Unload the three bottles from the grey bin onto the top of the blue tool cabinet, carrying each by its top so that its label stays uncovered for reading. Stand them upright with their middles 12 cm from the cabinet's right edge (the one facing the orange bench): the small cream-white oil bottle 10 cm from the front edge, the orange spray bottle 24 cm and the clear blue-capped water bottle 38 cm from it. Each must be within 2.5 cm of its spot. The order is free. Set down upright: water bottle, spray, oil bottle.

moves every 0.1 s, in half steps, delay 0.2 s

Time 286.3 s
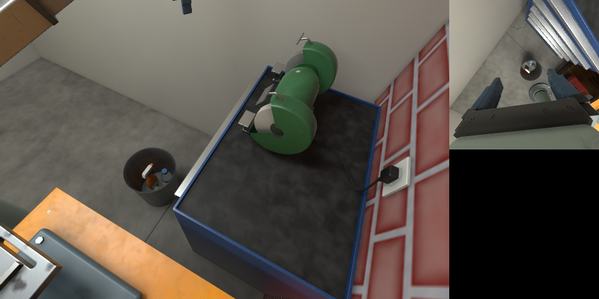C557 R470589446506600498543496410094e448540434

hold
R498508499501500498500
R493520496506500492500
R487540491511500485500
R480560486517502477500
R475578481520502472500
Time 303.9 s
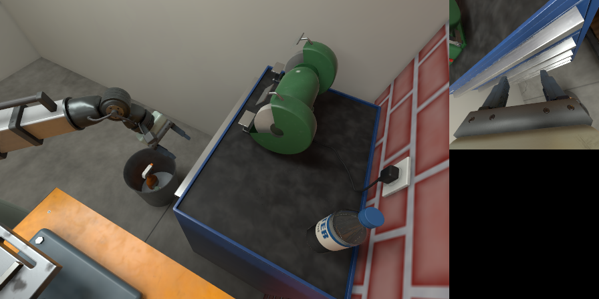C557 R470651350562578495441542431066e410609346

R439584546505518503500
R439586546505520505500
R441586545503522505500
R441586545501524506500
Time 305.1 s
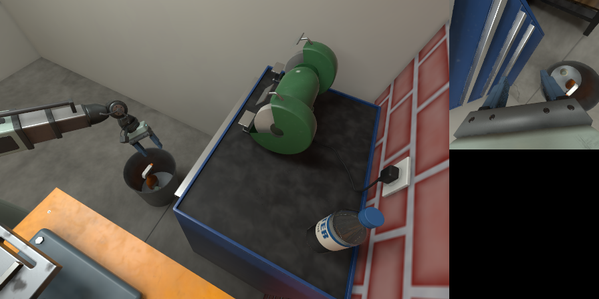C557 R432707379545584470411538473066e386653383

R445592544506536517500
R447588544508536517500
R447590544509536518500
R449590543509534518500
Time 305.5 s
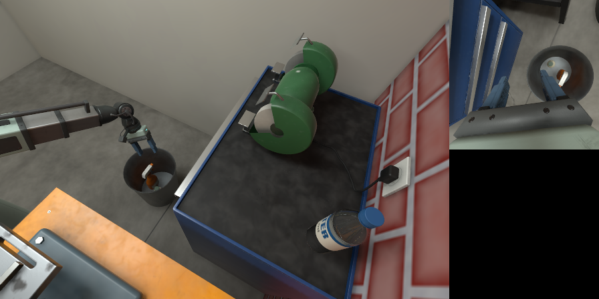C557 R420727389528589464404529498066e386668395

R451590543510534516500
R450596541512534516500
R454598538514532515500
R459600535514528513500
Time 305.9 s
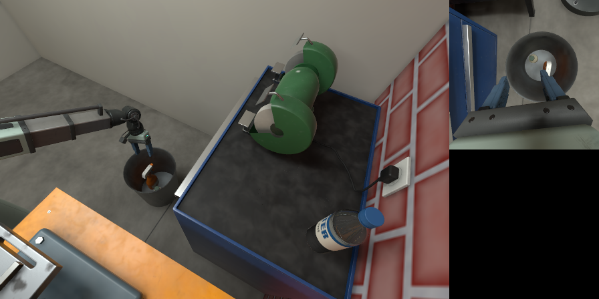C557 R409747398507593465404517524066e387683403

R462606530511526512500
R470604520509520510500
R478596512508512506500
R487574505505506503500
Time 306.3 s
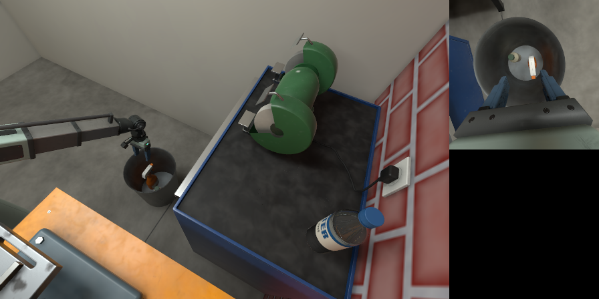C557 R400769406491596473411505546066e388702406

R494550499502504501500
R498524499
hold
hold
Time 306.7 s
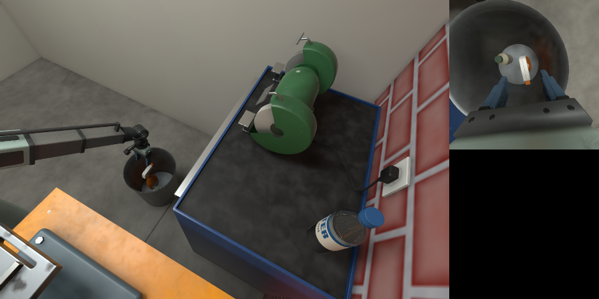C557 R396785407487597477414500552066e388716406

hold
R499514496500498500488
R498530492500496500500
R496552491500496500500
R495572487500494500500
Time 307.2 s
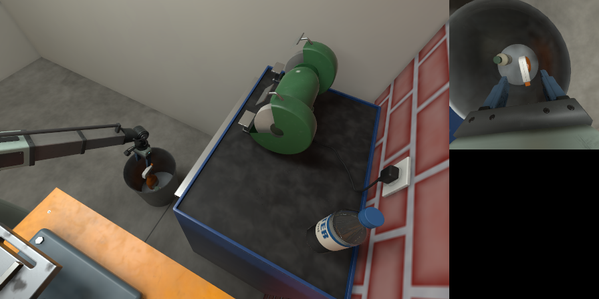C557 R396787407487597478414500551066e388718406

R495584487
R496586491500496500500
R497572495
R497554497
